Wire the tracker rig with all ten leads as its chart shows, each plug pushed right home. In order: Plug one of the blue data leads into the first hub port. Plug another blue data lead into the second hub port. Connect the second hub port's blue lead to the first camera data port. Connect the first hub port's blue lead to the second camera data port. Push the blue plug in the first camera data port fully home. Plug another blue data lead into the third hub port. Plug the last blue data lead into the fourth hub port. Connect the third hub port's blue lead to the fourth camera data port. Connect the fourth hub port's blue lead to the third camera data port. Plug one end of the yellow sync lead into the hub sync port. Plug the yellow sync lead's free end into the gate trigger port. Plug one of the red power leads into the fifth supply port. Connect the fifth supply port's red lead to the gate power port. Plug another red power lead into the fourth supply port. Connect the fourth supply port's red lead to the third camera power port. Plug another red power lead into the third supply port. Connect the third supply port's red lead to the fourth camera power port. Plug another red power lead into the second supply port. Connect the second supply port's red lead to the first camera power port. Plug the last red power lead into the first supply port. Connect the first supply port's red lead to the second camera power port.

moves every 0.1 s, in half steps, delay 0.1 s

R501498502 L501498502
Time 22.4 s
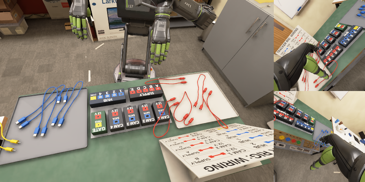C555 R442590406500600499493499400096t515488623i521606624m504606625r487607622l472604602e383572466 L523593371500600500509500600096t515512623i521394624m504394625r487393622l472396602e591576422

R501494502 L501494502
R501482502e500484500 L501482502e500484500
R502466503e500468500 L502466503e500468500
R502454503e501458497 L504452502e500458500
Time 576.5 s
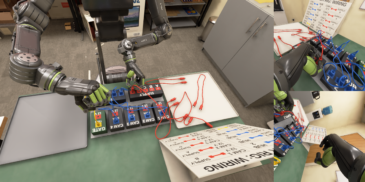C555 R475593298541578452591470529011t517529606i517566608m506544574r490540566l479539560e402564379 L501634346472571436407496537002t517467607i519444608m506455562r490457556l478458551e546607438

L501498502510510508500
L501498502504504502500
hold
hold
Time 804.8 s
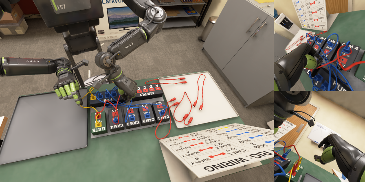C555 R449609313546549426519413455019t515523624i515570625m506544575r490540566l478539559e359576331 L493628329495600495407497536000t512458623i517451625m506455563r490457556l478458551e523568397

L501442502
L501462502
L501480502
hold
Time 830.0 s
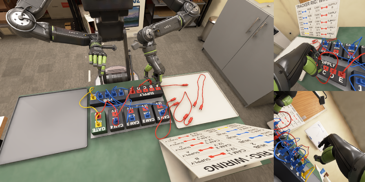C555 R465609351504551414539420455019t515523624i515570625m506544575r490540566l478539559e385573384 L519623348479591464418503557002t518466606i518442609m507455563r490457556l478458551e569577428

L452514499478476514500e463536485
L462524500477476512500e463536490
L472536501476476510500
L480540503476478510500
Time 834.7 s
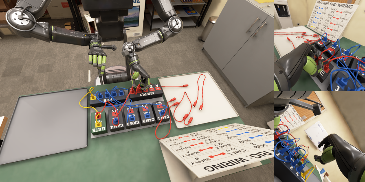C555 R464609351505551414539420455019t515523624i515570625m506544575r490540566l478539559e385573384 L509637348483571432405505530002t519466607i519443608m507455563r490457556l478458551e556594429

hold
hold
L505512504
L505514504
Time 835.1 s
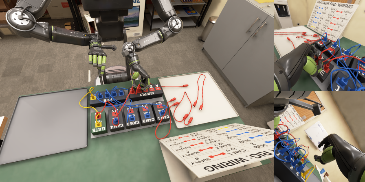C555 R464609351505551414539420455019t515523624i515570625m506544575r490540566l478539559e385573384 L509637348483571432405505530002t519466607i519443608m507455563r490457556l478458551e556594429

L504516507
L504516507
hold
hold
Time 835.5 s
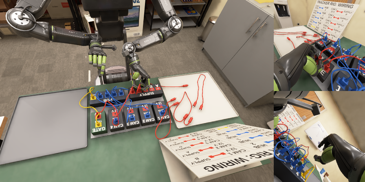C555 R464609351505551414539420455019t515523624i515570625m506544575r490540566l478539559e385573384 L509637348483571432405505529002t520466607i519443608m507455563r490457556l478458551e556594429

L502516503
L502518503
L502520503
L504520502
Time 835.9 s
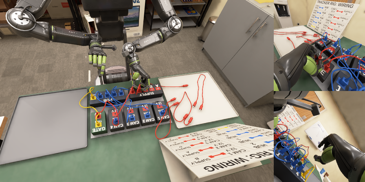C555 R464609351505551414539420455019t515523624i515570625m506544575r490540566l478539559e385573384 L509638348483571432405505529002t520466607i519443608m507455563r490457556l478458551e556594429

hold
hold
L504516502
L504518502
hold
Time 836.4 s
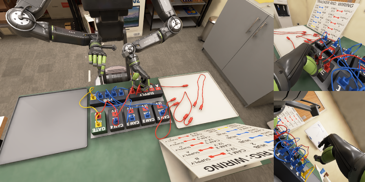C555 R464609351505551414539420455019t515523624i515570625m506544575r490540566l478539559e385573384 L509638348483571432405506530002t520466607i519443608m507455563r490457556l478458551e555594430

hold
L502504503502500499500
L501494502500500500500
L500492500t500472479i506526480
L501492502
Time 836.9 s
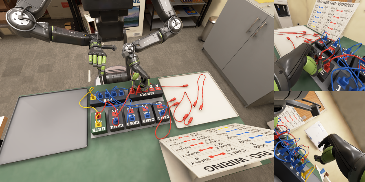C555 R464609351505551414539420455019t515523624i515570625m506544575r490540566l478539559e385573384 L509638348483571432405505530002t520466607i518443608m507455563r490457556l478458551e555594430

hold
L501494502t502473478i507526478
hold
Lt501477484i505523483
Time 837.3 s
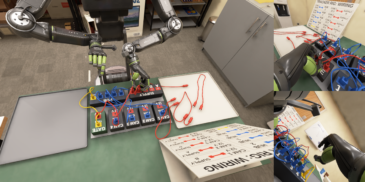C555 R464609351505551414539420455019t515523624i515570625m506544575r490540566l478539559e385573384 L509638348483571432405505530001t518465607i518442609m507455563r490457556l478458551e555595430

L501498502t500490495i502510495
L502500503t500501500i500499500
L504500507t500503500i499497500
L505496511t500505500i499494500
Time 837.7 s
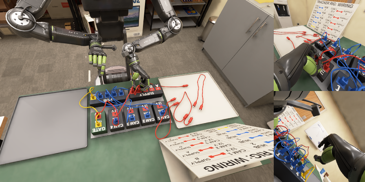C555 R464609351505551414539420455019t515523624i515570625m506544575r490540566l478539559e385573384 L509638348483571431405506529002t518466607i518442609m507455563r490457556l478458551e556595430

L507488519t500509499i499491499m500501505r500501502l500500502
L510480527t500505500i500494499m500502507r500502506l501502505
L510468531t500502500i500497499m500501508r500502504l500502503e524486509
L509454530t499499500i500500499m500500506r500503504l501502505e525480503
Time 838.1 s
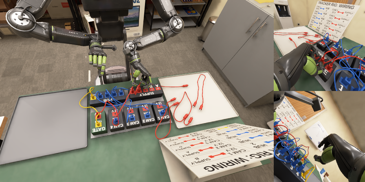C555 R464609351505551414539420455019t515523624i515570625m506544575r490540566l478539559e385573384 L511636352483571432405506529013t518473607i517434609m507456567r490458558l478459553e558594432

L509442525m500500505r500502504l500501504e524478501
L508438521
L505448516
L502464511r500499502l501500501
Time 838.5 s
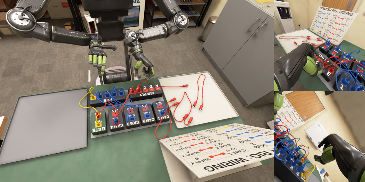C555 R465609351505551414539420455019t515523624i515570625m506544575r490540566l478539559e385573384 L513623357483571432405506530012t517472607i517434608m507457574r490461564l478461558e564589433

L501480506
hold
hold
hold
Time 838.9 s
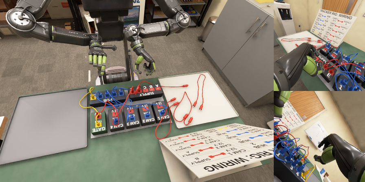C555 R464609351504551414539420455019t515523624i515570625m506544575r490540566l478539559e385573384 L513620358483571432405506530012t517472607i517434608m507457574r490460565l479461559e565589433

L512500488503504498500t500501500i500499500
L526500474510508496500
L546502457516514495500e528462499
L560506444521518492500e532454499
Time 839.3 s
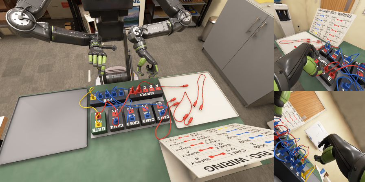C555 R464609351505551414539420455019t515523624i515570625m506544575r490540566l478539559e385573384 L517620354481575436406506534013t517473607i517433608m507457574r490460565l479461559e566587433

L567506449524520490500e529456501
L565506464526522489500e526460505
L562506478525522487500e526462508
L559506489524522485500
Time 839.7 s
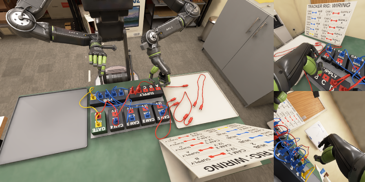C555 R465609351504551414539420455019t515523624i515570625m506544575r490540566l478539559e385573384 L531623345479586454413505549013t517473607i517433608m507457574r490460565l479461559e573577434

L558506495526522484500
L556506496526522484500
L556508496523522484500
L554508497520522483500
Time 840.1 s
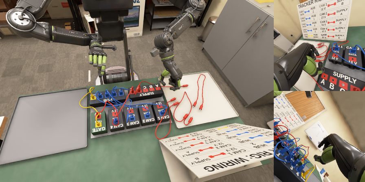C555 R465609351504551414539420455019t515523624i515570625m506544575r490540566l478539559e385573384 L544625344484595474423504564013t517473607i517433608m507457574r490460565l479461559e577571435

L552506503519522481500
L550508512521522480500
L548508517518522480500e510480505
L546508521518524480500
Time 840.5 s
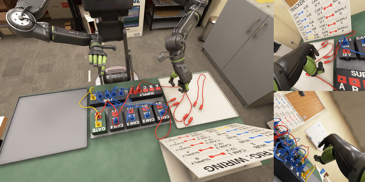C555 R465609351504551414539420455019t515523624i515570625m506544575r490540566l478539559e385573384 L557628346495599491436503577013t517473607i517433608m507457574r490460565l479461559e579567436

L544506522516524481500
L545508524515524479500
L544510525514524477500
R498498501 L545508526513522475500
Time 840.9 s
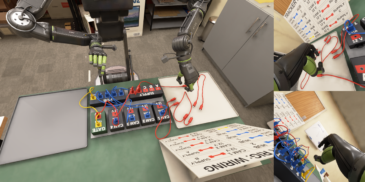C555 R465609351504551414539420455019t515523624i515570625m506544575r490540566l478539559e385573384 L569631352512599504454502589013t517473607i517433608m507457574r490460565l479461559e583563440

L542508533513522475500
L538508542511524477500
L535510553510524478500
L533510557508520479500e520488540
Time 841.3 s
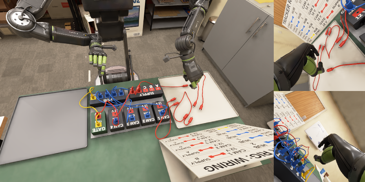C555 R465609351504551414539420455019t515523624i515570625m506544575r490540566l478539559e385573384 L579633361531595509471501596013t517473607i517433608m507457574r490460565l479461559e586562447

L525508548506516482500
L514502531504512488500
L506502517503506493500
hold
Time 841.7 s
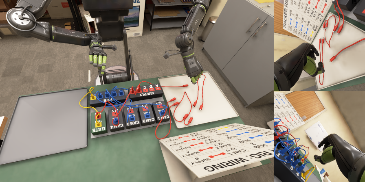C555 R465609351504551414539420455019t515523624i515570625m506544575r490540566l478539559e385573384 L583634368541591509479500598013t517473607i517433608m507457574r490460565l479461559e589560452

hold
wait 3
L496496500
hold
hold
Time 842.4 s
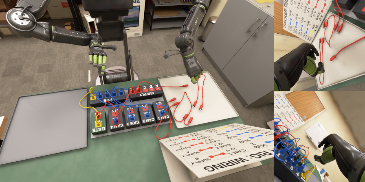C555 R465609351504551414539420455019t515523624i515570625m506544575r490540566l478539559e385573384 L583634368541591509479500598013t517473607i517433608m507457574r490460565l479461559e589560452

L497496502
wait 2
L498502501501500494500
L497510502503500489500
L492520503505498481500
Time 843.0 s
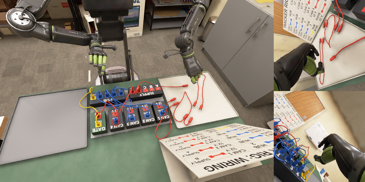C555 R465609351504551414539420455019t515523624i515570625m506544575r490540566l478539559e385573384 L583635368543590509479500598013t517473607i517433608m507457574r490460565l479461559e588560452

L491526501505498474500
L491532501504500469500
L492534503506500468500
L490534504507500470500
